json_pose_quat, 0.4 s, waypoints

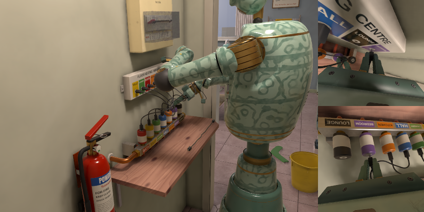R 465 -111 170, 75 30 -59, -37 93 1, 12. L 493 -129 318, 59 -52 -62, 0 -77 64, 12. Base. Camera -127 1197 615, 45 -84 -31, -89 -46 -4
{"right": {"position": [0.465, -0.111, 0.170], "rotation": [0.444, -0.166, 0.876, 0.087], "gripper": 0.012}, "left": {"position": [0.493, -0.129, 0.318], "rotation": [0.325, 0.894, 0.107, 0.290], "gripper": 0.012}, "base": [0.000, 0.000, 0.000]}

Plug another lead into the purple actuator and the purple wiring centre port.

{"right": {"position": [0.466, -0.111, 0.145], "rotation": [0.428, -0.167, 0.884, 0.085], "gripper": 0.000}, "left": {"position": [0.519, -0.129, 0.318], "rotation": [0.326, 0.886, 0.112, 0.309], "gripper": 0.000}}
